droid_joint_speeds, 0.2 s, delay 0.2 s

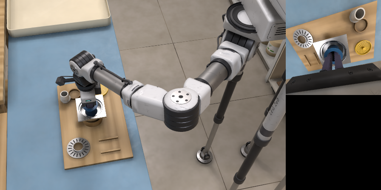R joints -49 98 101 104 -95 -78 -54, 734 -15 98, -1 0 -100, 0 -100 0, 9. Torso joints 672. Base. Camera 705 743 1156, -12 -59 -80, -98 18 2

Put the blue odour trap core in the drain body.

[0.03, -0.11, 0.09, -0.04, 0.12, 0.06, -0.01, 0.90, 0.000, 0.000, 0.000, 0.00]
